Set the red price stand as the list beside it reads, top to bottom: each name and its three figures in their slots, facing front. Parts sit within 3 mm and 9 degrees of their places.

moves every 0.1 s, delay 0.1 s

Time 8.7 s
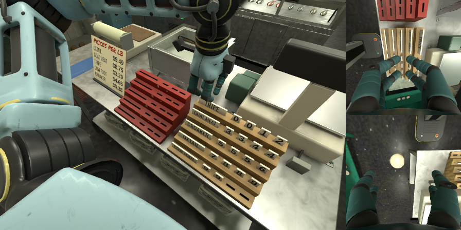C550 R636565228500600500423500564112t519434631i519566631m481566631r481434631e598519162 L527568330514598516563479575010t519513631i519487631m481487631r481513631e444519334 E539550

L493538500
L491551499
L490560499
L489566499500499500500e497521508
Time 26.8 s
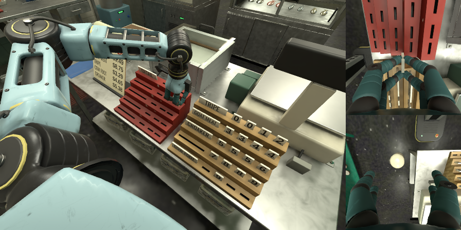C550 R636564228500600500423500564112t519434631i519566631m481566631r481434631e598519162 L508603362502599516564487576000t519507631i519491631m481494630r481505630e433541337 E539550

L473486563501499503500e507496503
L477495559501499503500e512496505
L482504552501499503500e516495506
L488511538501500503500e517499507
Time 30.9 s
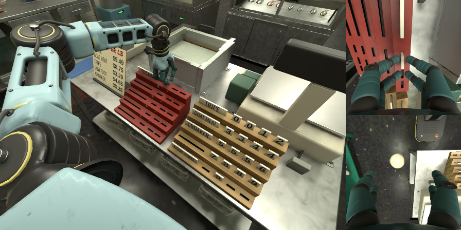C550 R636565228500600500423500564112t519434631i519566631m481566631r481434631e598519162 L498604393510599513563484576014t519514631i519484631m481488630r481512630e433544338 E539550

L525483465
L537488455t500499500i500501500m500500501r500499500
L545494449500500499500t500496499i500506498m500506498r500494498e516489505
L550499447t500497500i500504500m500502500r500498500e522489507
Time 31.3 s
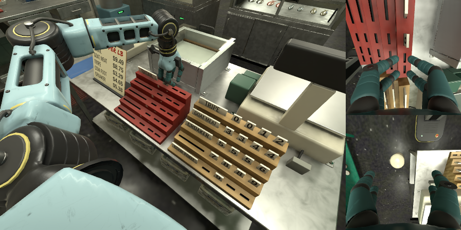C550 R636565228500600500423500564112t519434631i519566631m481566631r481434631e598519162 L506599382510599514563483576016t519516631i519484631m481485631r481515631e433542337 E539550

L552501447t500496499i500507498m500507498r500493498
L553503447500500499500t500501501i500499501m500499501r500501501
L553503447t500496499i500506498m500506498r500494498
L553504447t500501501i500498501m500497501r500503501
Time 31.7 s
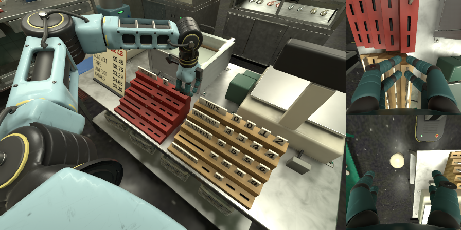C550 R636565228500600500423500564112t519434631i519566631m481566631r481434631e598519162 L524600364510598515563482576008t519513631i519488630m481489630r481510630e444538341 E539550

L552503447e548490506
L553503446500500499500e551489503
L552503446e554490500
L552504447500500498500e557493497
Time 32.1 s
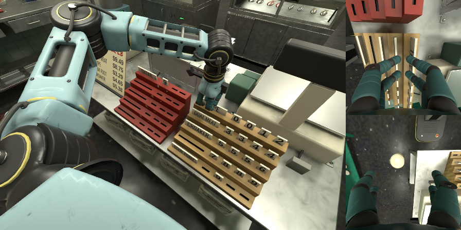C550 R636565228500600500423500564112t519434631i519566631m481566631r481434631e598519162 L541601347511598515563482576010t519513631i519487631m481487631r481512631e460534342 E539550

L552503447500501498500e558494493
L553503447
L553504447
L552506449500500499500
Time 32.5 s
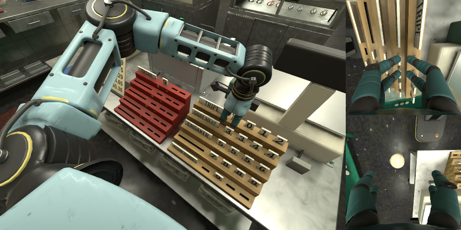C550 R636565228500600500423500564112t519434631i519566631m481566631r481434631e598519162 L556602332511598515563481575010t519513631i519487631m481487631r481513631e473533340 E539550

L549509453
L543512460501500498500
L532515472
L521515484
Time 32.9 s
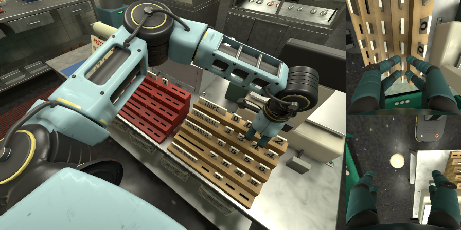C550 R636565228500600500423500564112t519434631i519566631m481566631r481434631e597519162 L571605318512598516563480575010t519513631i519487631m481487631r481513631e492534334 E539550

L511511493
L504506498
hold
hold
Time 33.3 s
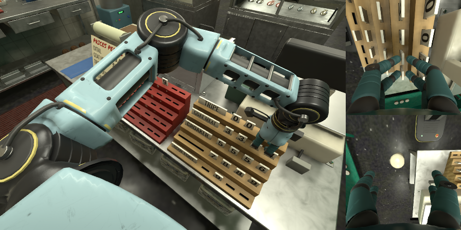C550 R636564228500600500423500564112t519434631i519566631m481566631r481434631e597519162 L575608315513598516563480575010t519513631i519487631m481487631r481513631e498536331 E539550

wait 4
L498499501
hold
hold
L498500500
hold
hold
L497507500
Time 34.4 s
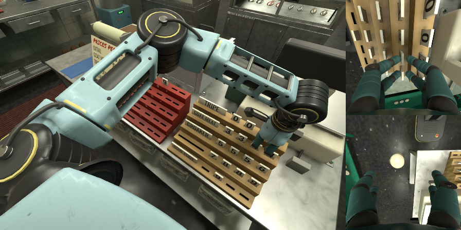C550 R636565228500600500423500564112t519434631i519566631m481566631r481434631e597519162 L575608315513598516563479575010t519513631i519487631m481487631r481513631e498537331 E539550

L497514501
L497519501
L497518501
L498513500
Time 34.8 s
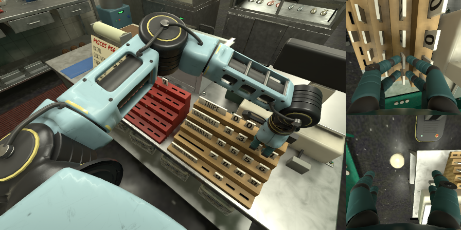C550 R636565228500600500423500564112t519434631i519566631m481566631r481434631e597519162 L575613315513598516563479575010t519513631i519487631m481487631r481513631e498539331 E539550

hold
hold
Lt500494500i500505500m500505500r500496500
hold
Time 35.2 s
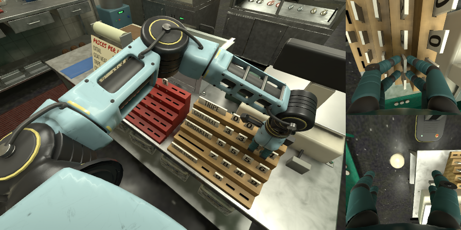C550 R636565228500600500423500564112t519434631i519566631m481566631r481434631e597519162 L575615315513598516563479575010t519513631i519487631m481487631r481513631e498540331 E539550

Lt500494500m500505500r500495500
L498499499t500499500i500501500m500505500r500495500
Li500500499m500505500r500495500
Lt500496498i500505498m500503499r500497499
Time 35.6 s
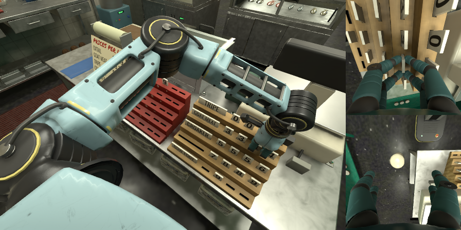C550 R636565228500600500423500564112t519434631i519566631m481566631r481434631e598519162 L575615315513598516563479575004t519509632i519489632m481493631r481507631e498540331 E539550

Lt500490496i500512495m500509495r500491495
Lt500486494i500519492m500516491r500484491
Lt500486493i500520490m500518490r500483490
Li500520490
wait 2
L498498500
L497490499
L496479498
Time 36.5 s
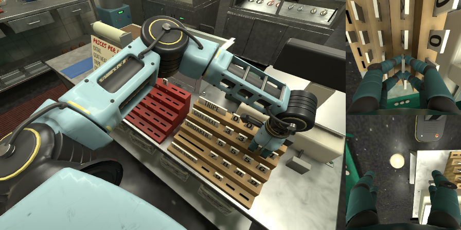C550 R636565228500600500423500564112t519434631i519566631m481566631r481434631e597519162 L575615315513598516563479575000t519507631i519491631m481495630r481505630e498539331 E539550

L492468495500499500500
L487462496500499501500
L474464508500499502500e478479507
L462471524500500503500
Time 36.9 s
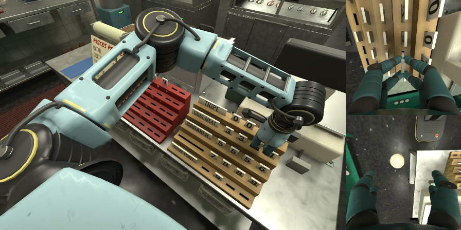C550 R636565228500600500423500564112t519434631i519566631m481566631r481434631e597519162 L572606314513598516562479575000t519507631i519491631m481495630r481505630e494534332 E539550

L453481540499500504500
L448489550499500504500
L446495555500499505500
L445498556500499505500
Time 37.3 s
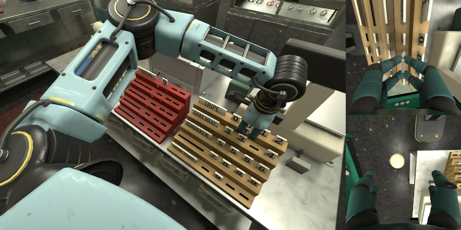C550 R636565228500600500423500564112t519434631i519566631m481566631r481434631e598519162 L561600324510598516563481575000t519507631i519491631m481495630r481505630e483532337 E539550

L445499556500499505500
L445498556500500504500e449504507
L445498556500500504500e452505504
L445498556501500504500e455505501
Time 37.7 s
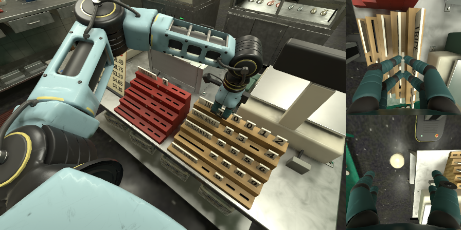C550 R636565228500600500423500564112t519434631i519566631m481566631r481434631e598519162 L545599342506599516563484576000t519507631i519491631m481495630r481505630e466533341 E539550

L445499556501499505500e459507499
L445499557e462509498
L445500557500499504500e467508497
L446501556500499504500
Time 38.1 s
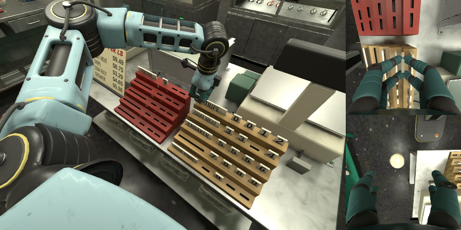C550 R636565228500600500423500564112t519434631i519566631m481566631r481434631e598519162 L528598360502599516564486576000t519507631i519491631m481495630r481505630e452535341 E539550

L450505553500500504500
L456509549501500504500
L468513538
L480514526501499503500
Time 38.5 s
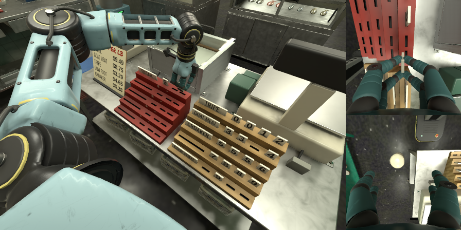C550 R636565228500600500423500564112t519434631i519566631m481566631r481434631e598519162 L513600377498599516564489576000t519507631i519491631m481495630r481505630e443538340 E539550

L489511514
hold
hold
L498500500501500500500
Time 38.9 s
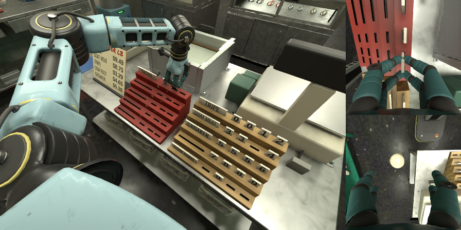C550 R636565228500600500423500564112t519434631i519566631m481566631r481434631e598519161 L508604384495599516564491577000t519507631i519491631m481495630r481505630e443540340 E539550

hold
hold
L500500500
L501501500498501500500
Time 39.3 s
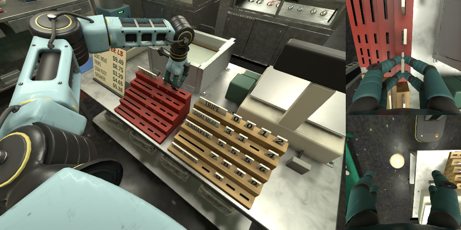C550 R636565228500600500423500564112t519434631i519566631m481566631r481434631e598519162 L508604384495598517564490576000t519507631i519491631m481495630r481505630e443540341 E539550

L502503501496501499500
L502504500
L501505499
L500505499497500497500
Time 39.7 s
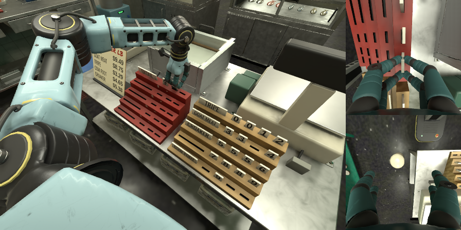C550 R636565228500600500423500564112t519434631i519566631m481566631r481434631e598519162 L509605385496599513564492576000t519507631i519491631m481495630r481505630e444540341 E539550

L498506500495501494500
L497506502493501492500
L496506503493501491500
L496505502495500493500
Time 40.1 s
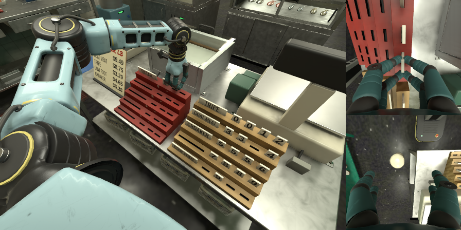C550 R636565228500600500423500564112t519434631i519566631m481566631r481434631e598519162 L509607385502600508564493576000t519507631i519491631m481495630r481505630e443541341 E539550

L497503501t500488495i500521489
L498501500499500498500
hold
hold
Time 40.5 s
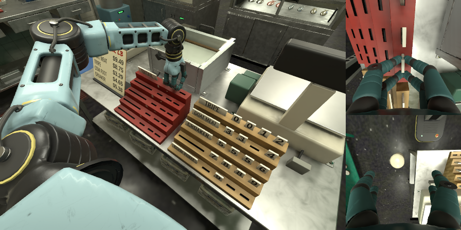C550 R636565228500600500423500564112t519434631i519566631m481566631r481434631e598519162 L508608385507600504564492576000t519507631i519491631m481495630r481505630e441543341 E539550

hold
hold
hold
L500499498
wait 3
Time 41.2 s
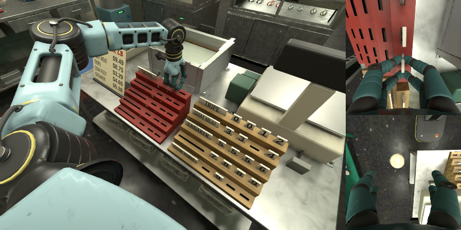C550 R636565228500600500423500564112t519434631i519566631m481566631r481434631e598519162 L508608385507600504564492576000t519507631i519491631m481495630r481505630e441543341 E539550

Lt500491496i500515493m500512494r500489494
L499500499501500499500t500497499i500504498m500504498r500497498
L499498498503500497500t500501500i500499500m500499500r500501500
L498495498505500495500t500504500i500497500m500496500r500503500
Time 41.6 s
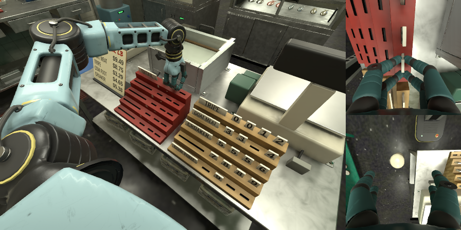C550 R636565228500600500423500564112t519434631i519566631m481566631r481434631e598519162 L508608385507600505564491576002t519508631i519489631m481494631r481507630e440543340 E539550

L498490498505500496500t500506500i500495500m500494500r500505500
L498484496t500509499i500493499m500492500r500507500
L501482485t500506500i500496500r500507501
L505484472t500503500
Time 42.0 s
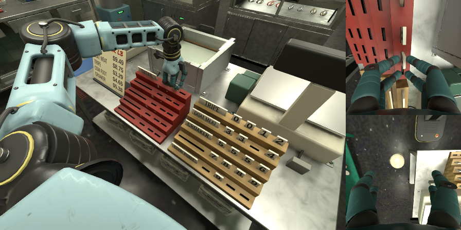C550 R636565228500600500423500564112t519434631i519566631m481566631r481434631e598519162 L508605384511599509564486576014t519515631i519484631m481488631r481512630e437543339 E539550

L512493456501500499500m500497500
L518502444t500498500i500501500m500499500r500501500e497496498
L524510437501500500500t500496499i500506498m500506498r500494498
L527515434501500500500t500497500i500503500m500502500r500498500
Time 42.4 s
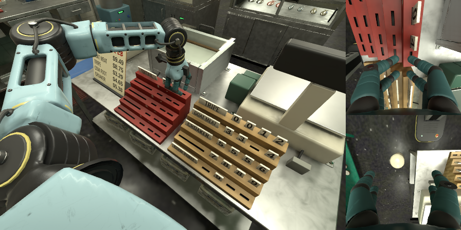C550 R636565228500600500423500564112t519434631i519566631m481566631r481434631e598519162 L513603369511599511564484576014t519515631i519484631m481485631r481514631e434542338 E539550

L528519433t500496499i500507498m500506498r500493498
L528521433500500499500t500501501i500499501m500498501r500501501
L528521433500500499500t500496498i500506498m500506498r500494498
L528521432500500499500t500501500i500498501m500498501r500503501e536494509
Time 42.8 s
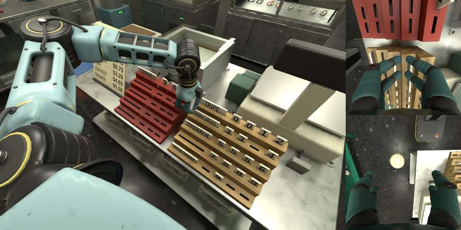C550 R636565228500600500423500564112t519434631i519566631m481566631r481434631e598519162 L522609348512598513563483575008t519513631i519488630m481488630r481511630e440541340 E539550

L529521432501500499500
L529521432t500502501i500497501
L529521433m500498501r500502501
L528521433500500499500
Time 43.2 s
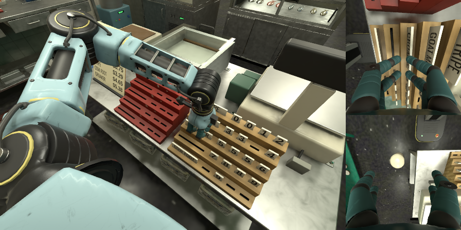C550 R636565228500600500423500564112t519434631i519566631m481566631r481434631e598519162 L530615329512598514563481575009t519513631i519487631m481487630r481513631e451539342 E539550

L528522433500500499500
L528523435501500499500e570508493
L527525441
L525526449
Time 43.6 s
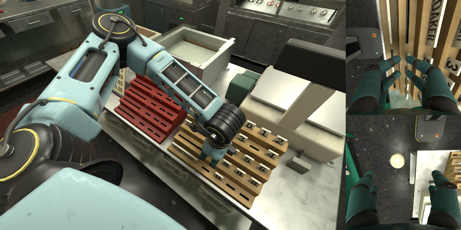C550 R636565228500600500423500564112t519434631i519566631m481566631r481434631e598519162 L539622309512598516563480575010t519513631i519487631m481487631r481513631e471541342 E539550

L518525464
L512521478500500498500
L506514490
L502508496500500499500
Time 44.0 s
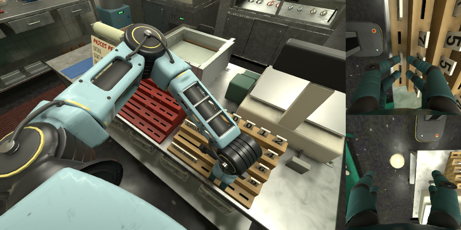C550 R636565228500600500423500564112t519434631i519566631m481566631r481434631e597519162 L545630298512598516563480575010t519513631i519487631m481487631r481513631e486546339 E539550

hold
hold
hold
hold
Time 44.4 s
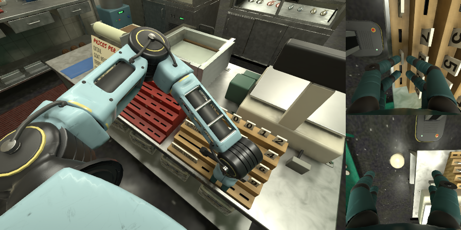C550 R636565228500600500423500564112t519434631i519566631m481566631r481434631e598519162 L545631297513598516563479575010t519513631i519487631m481487631r481513631e488547338 E539550

hold
hold
L498499500
L498499501
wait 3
L498507499
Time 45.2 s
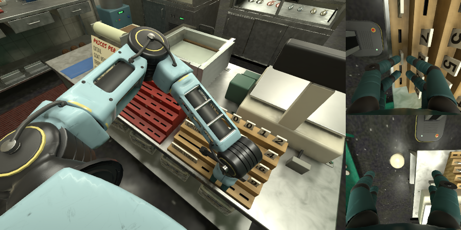C550 R636565228500600500423500564112t519434631i519566631m481566631r481434631e598519162 L545631297513598516563479575010t519513631i519487631m481487631r481513631e488547338 E539550

L498514499
L498519499
L498519499
L498513499
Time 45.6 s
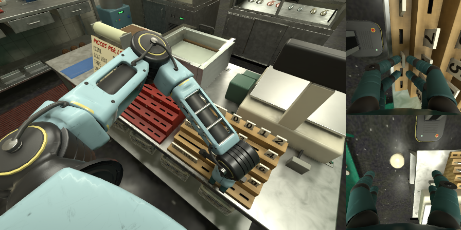C550 R636565228500600500423500564112t519434631i519566631m481566631r481434631e598519162 L545636297513598516563480575010t519513631i519487631m481487631r481513631e489550338 E539550

hold
hold
Lt500496500i500505500m500504500r500495500
hold
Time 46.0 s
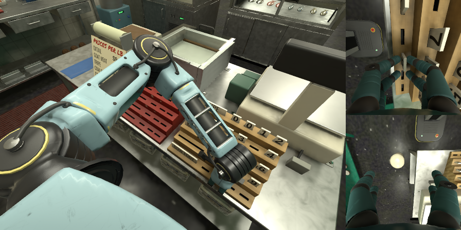C550 R636565228500600500423500564112t519434631i519566631m481566631r481434631e598519162 L545638297513598516563479575009t519513631i519487631m481487631r481513631e489551337 E539550

Lt500496500m500505500r500495500
Lt500495500m500505500r500495500
Lt500501500i500499500m500505500r500495500
Lt500501500m500505500
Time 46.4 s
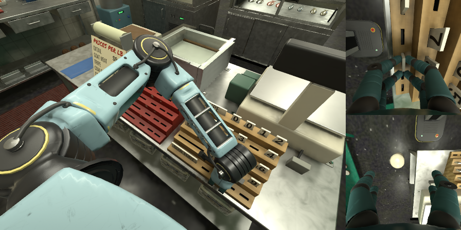C550 R636565228500600500423500564112t519434631i519566631m481566631r481434631e598519162 L545638297513598516563479575003t519509631i519490632m481492631r481507631e489551338 E539550

Lt500495498i500509497m500506497r500494497
Lt500489496i500516493m500513493r500486493
Lt500486493i500521489m500518489r500481488
Lt500487494i500520490r500482490
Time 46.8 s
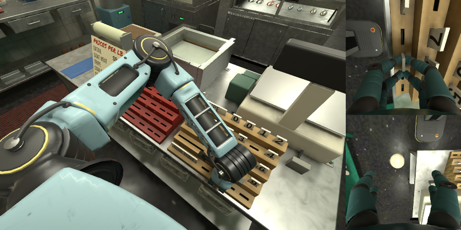C550 R636565228500600500423500564112t519434631i519566631m481566631r481434631e598519162 L545638297513598516563479575001t519508631i519491631m481494630r481505631e489551337 E539550

Lr500482490
hold
L499498499
L498490499
L497480498e497486501
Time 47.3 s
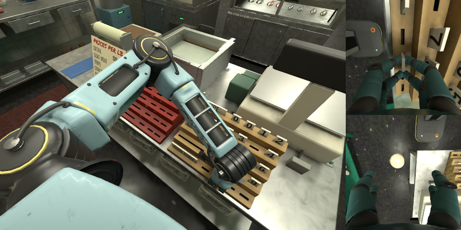C550 R636565228500600500423500564112t519434631i519566631m481566631r481434631e598519162 L545638297513598516563479575000t519508630i519491631m481494630r481505631e489551338 E539550

L493470500
L488463504500500501500
L483460517500500503500
L478459532500500504500
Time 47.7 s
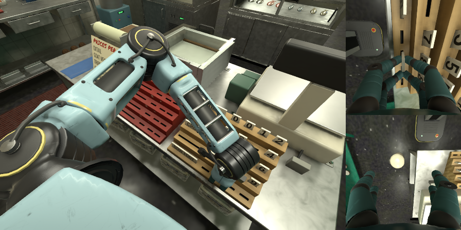C550 R636565228500600500423500564112t519434631i519566631m481566631r481434631e598519162 L543628298513598516563479575000t519508630i519491631m481494630r481505631e484544339 E539550

L476462546500500504500
L475467556500500504500
L475472561500499504500
L476475564500499504500e449491502
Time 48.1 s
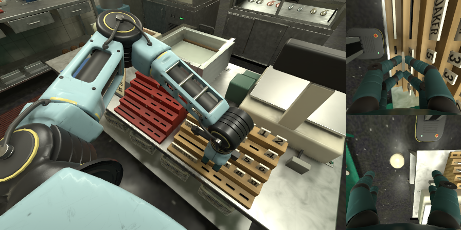C550 R636565228500600500423500564112t519434631i519566631m481566631r481434631e598519162 L536617312509598516563482575000t519508630i519491631m481494630r481505631e468539342 E539550

L476477565500499504500e453493499
L476477565500499504500
L476477566501500504500
L476477566501500504500
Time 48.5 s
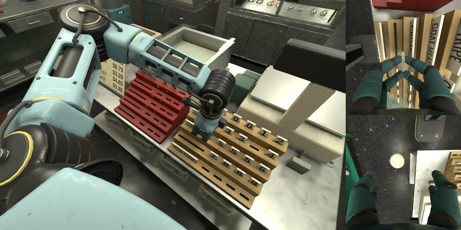C550 R636565228500600500423500564112t519434631i519566631m481566631r481434631e598519162 L530609332505599516563485576000t519508630i519491631m481494630r481505631e453537342 E539550

L475478566501500504500
L475478566501499504500
L475480566501499504500
L477483566501499504500e493497498
